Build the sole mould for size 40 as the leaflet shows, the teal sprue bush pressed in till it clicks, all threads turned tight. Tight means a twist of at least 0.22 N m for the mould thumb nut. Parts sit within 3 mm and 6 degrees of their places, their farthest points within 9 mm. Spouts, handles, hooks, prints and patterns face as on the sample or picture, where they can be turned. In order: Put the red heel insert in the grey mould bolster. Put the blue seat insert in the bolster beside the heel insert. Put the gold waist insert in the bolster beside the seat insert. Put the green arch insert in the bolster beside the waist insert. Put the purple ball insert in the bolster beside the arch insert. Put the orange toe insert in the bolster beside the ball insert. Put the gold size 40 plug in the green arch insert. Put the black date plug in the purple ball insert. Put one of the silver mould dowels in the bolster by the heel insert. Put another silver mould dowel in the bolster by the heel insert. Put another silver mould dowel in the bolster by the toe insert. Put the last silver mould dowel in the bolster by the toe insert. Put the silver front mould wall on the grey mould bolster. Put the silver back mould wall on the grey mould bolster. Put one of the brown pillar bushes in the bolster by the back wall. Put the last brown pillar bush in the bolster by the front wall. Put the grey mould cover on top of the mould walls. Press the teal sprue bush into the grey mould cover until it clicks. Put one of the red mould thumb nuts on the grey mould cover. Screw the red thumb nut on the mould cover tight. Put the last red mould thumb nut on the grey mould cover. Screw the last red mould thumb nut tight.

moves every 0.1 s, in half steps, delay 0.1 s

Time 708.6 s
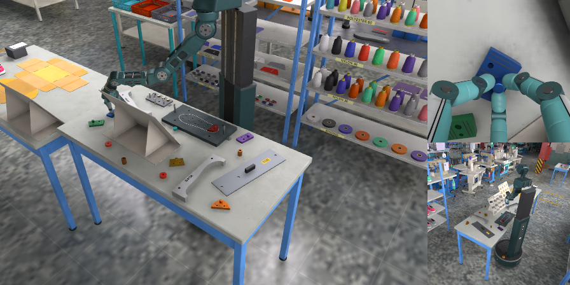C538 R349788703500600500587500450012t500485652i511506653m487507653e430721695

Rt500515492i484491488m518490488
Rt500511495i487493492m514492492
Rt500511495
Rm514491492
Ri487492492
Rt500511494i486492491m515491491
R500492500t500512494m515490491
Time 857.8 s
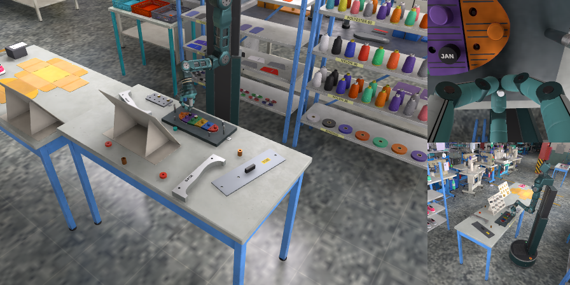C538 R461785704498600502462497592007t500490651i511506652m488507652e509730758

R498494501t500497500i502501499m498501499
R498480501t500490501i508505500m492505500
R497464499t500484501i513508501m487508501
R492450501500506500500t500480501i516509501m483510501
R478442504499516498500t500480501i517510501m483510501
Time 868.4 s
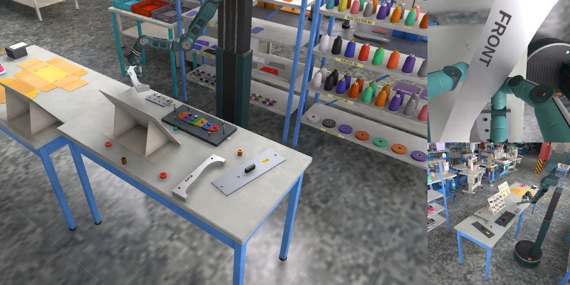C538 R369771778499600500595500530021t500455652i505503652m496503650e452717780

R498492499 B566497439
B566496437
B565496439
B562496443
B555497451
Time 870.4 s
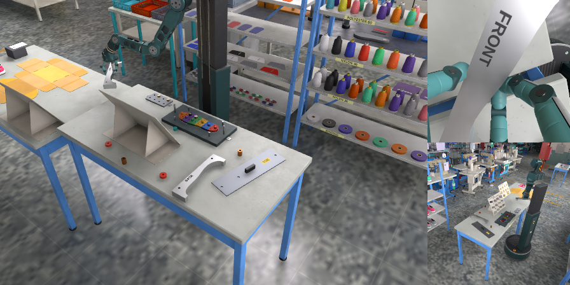C538 R334770786500600500600500505021t500455652i505503652m496503650e414718765

R523484404502446501500
R524488399500436500500
R524490407500434500500
R522492415499436502500
R519494418499436502500
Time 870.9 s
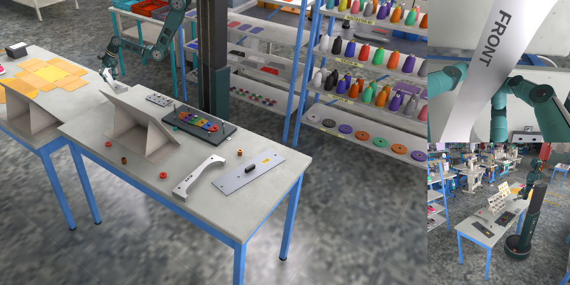C538 R339769762499600502583500556021t500455652i505503652m496503650e418721758

R518494420498436499500
R520492420498434499500
R520492420500434500500
R519492422499436502500
R520496420498436499500
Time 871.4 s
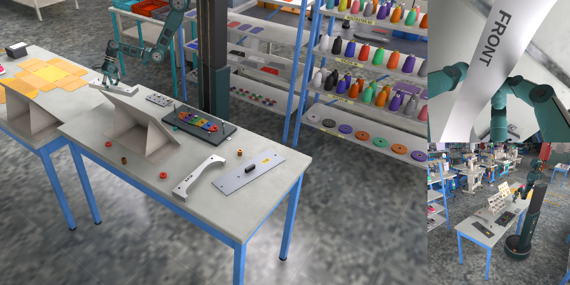C538 R344769741499600502537499593021t500455652i505503652m496503650e416721752

R520504420498436499500
R519522422498438499500
R519542431498442499500
R513554450498454499500
R508556473498468501500
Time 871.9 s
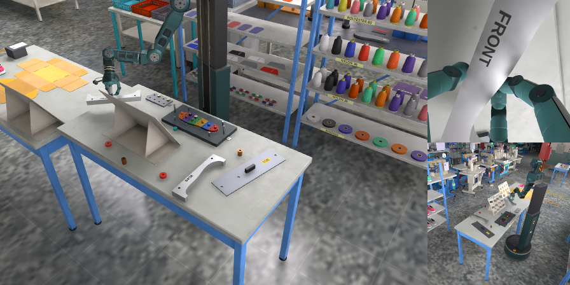C538 R348779722499600501484499599021t500455652i505503652m496503650e412718746

R502544492498482501500
R502530499498490499500
R501518502
R502514501
R500504500
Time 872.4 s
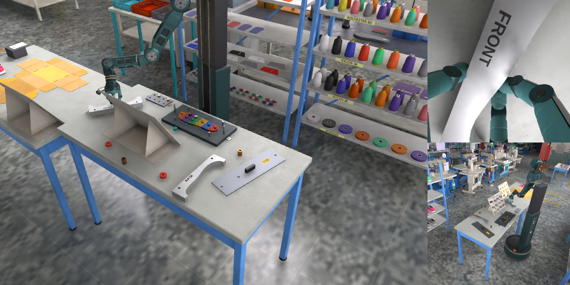C538 R348789721499600501475499597021t500455652i505503652m496503650e409716745

hold
R504498501500500500500
hold
R502504501t500538486i464479462m534480465
R504502501t500514497i485491490m514492491
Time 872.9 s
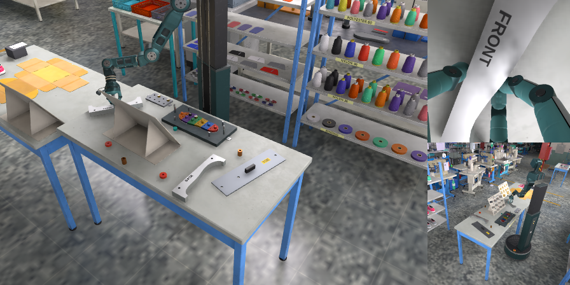C538 R348789721499600500475499597021t500455652i505503652m496503650e409716745

R504502501502500501500t500499500i501500500m500500501
R504500501t500499500m499501500
Rt500499500i501501499m498501499
R502498501t500499500i501500499m498501499
R500494500t500496500i505503499m494504500
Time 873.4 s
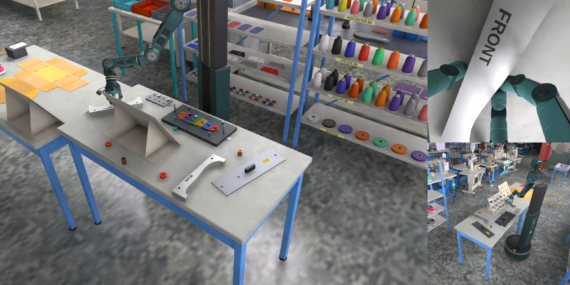C538 R349789721498600501475498597028t500451652i508505652m493504650e409717745

R500480500500494500500t500489500i517510499m481511502
R501466498500484500500t500484500i527516499m472516502
R501462498500454500500t500482500i531518500m468518502
R498468499500424500500i525515501m476514501
R487476496501408504500t500495500
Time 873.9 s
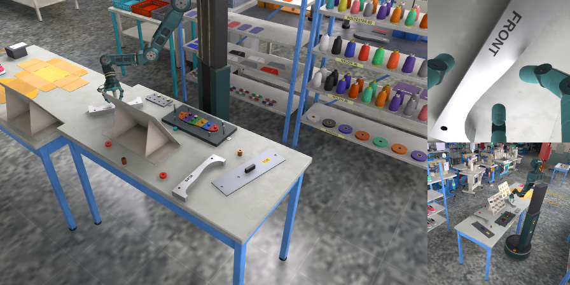C538 R349781721497600500446498584089t500431652i539523652m461523653e405714744

R474482490503406511500t500501500m493504500
R463486485505406518500t500503500
R457490483506408523500t500504500
R462490482508408521500t500504500
R469490484509406519500t500505500
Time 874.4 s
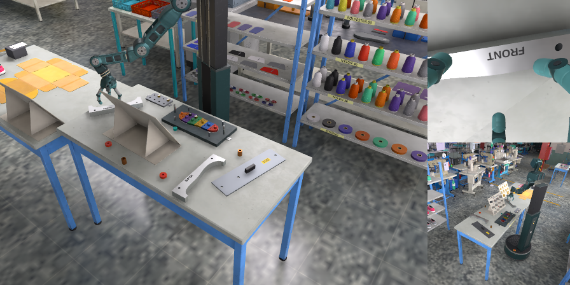C538 R339778717482598497403483515098t500434652i546527653m454526653e395704736

R477488485512406516500t500505500
R486488485513406512500t500505500
R494486486517406507500t500504500
R505486491520406504500t500504500
R516484495521406498500t500504500
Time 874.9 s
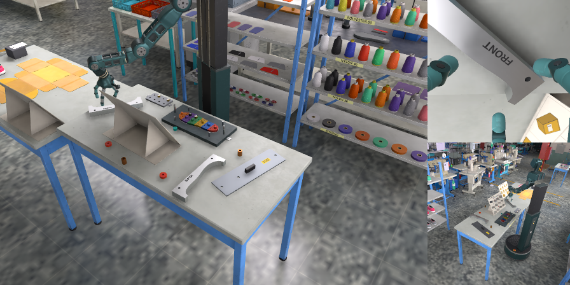C538 R336775714478597491428478434093t500441652i546527653m454527653e397704729

R528482496521406494500t500505500
R541478496522406488500t500504500
R553480497522410482500
R556484496518416481500
R550490492513422483500
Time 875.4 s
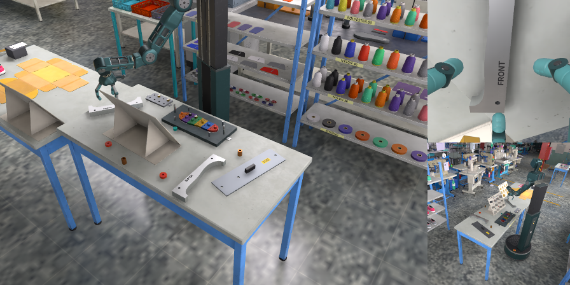C538 R347770713495600498500498400090t500446652i546527653m454527653e409712727

R533494489507440490500
R514498490503458497500
R502500492500478500500
hold
hold
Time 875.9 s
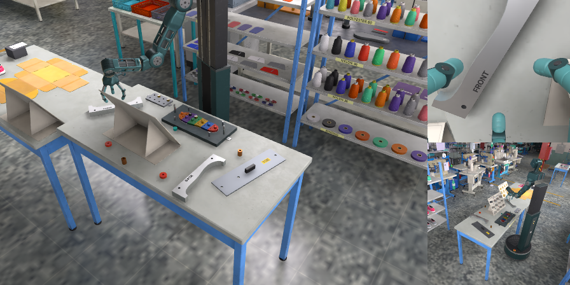C538 R352769711499600501533501406090t500446652i546527653m454527653e415716727

hold
hold
hold
R500502500
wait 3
R500516500t500503500i496498500m503498500
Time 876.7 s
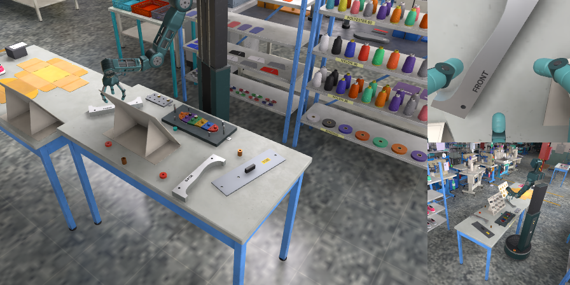C538 R352769711500600500533501406090t500446652i546527653m454527653e415716727

R498534499t500512499i486492498m514492498
R498550501t500504500i495497499m505497499
R498558501498500499500t500499500i502501500m498501500
R500556500t500495501i507504501
R500548500
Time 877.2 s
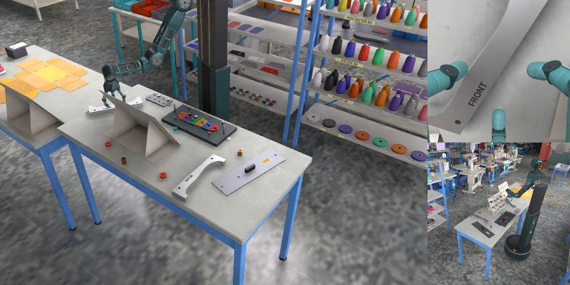C538 R351782711500600500533500406082t500450652i542524652m458524652e414716727

R500538500
R500532500
R498518499
R500506500
R500500500
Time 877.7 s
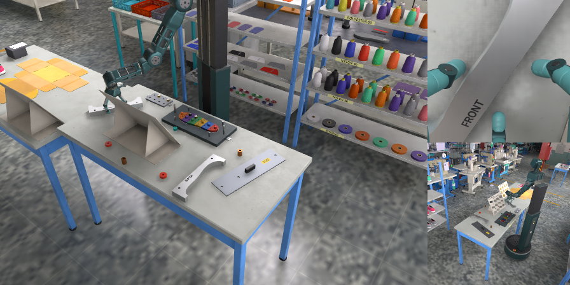C538 R351788711500600500533500406085t500449653i544525652m456525652e413715726

hold
Rt500509500i491495500m509495500
Ri484491502m516491502
Rt500507500i486492504m513492504
Rt500503500i486492503m514492503
Rt500505499i483490500m516491500
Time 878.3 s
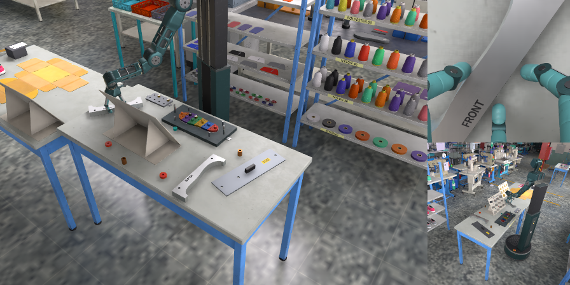C538 R351788711500600500533500406059t500456653i530517656m470517656e413715726

Rt500506499i481489497m519489497
Rt500507498m515491496
Rt500508498
Rt500508498i494496498m507496498
Rt500509498i491495496m509495497
Ri489494495m511493496
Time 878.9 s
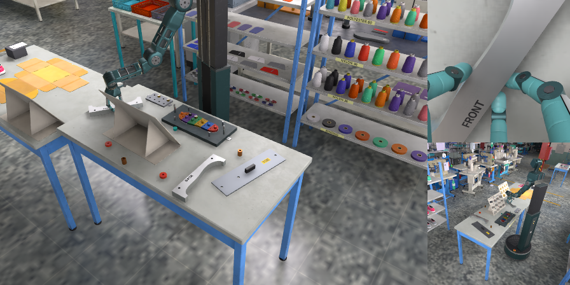C538 R351788711500600500533500406032t500457652i513508654m487508654e413715726

Rt500510499i488493493m512493494
Rt500512499i488493493m512493494
Rt500514499i490494493m511494493
hold
Rt500501499i501501501m504497500
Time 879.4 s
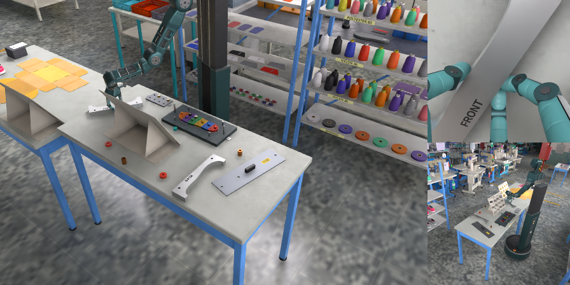C538 R351788711500600500533500406027t500455653i509505651m492505652e413715726

Rt500511497i491495495m510494494
Rt500530490i472484478m529483476
Rt500547479i459476454m541476452
Rt500551475i459476450m542476447
Rm541476449
Rt500550476i460477450m541476448
hold
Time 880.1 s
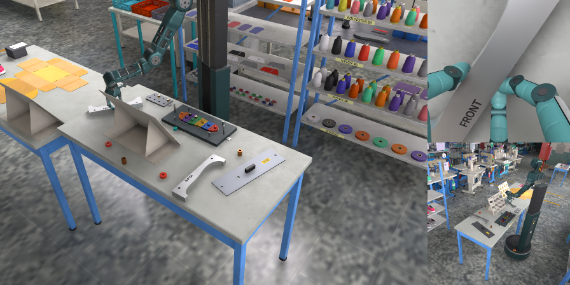C538 R351789711500600500533500406021t500455653i505503650m495503651e413715726

R500492500
R500480500
R498466499
R498454499502498501500
R499434502502496501500
R503416503502494501500
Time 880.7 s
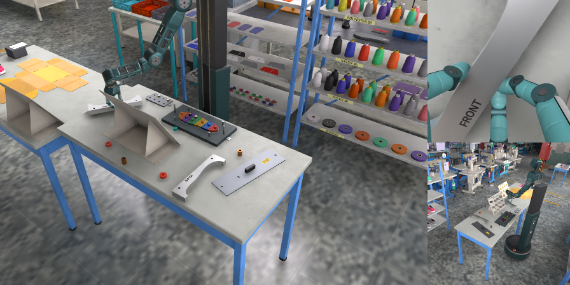C538 R351783711501600500534499406021t500455653i505503650m495503651e414716727

R508404515
R517398532502496501500
R533412558
R553446579
R579478570502494501500
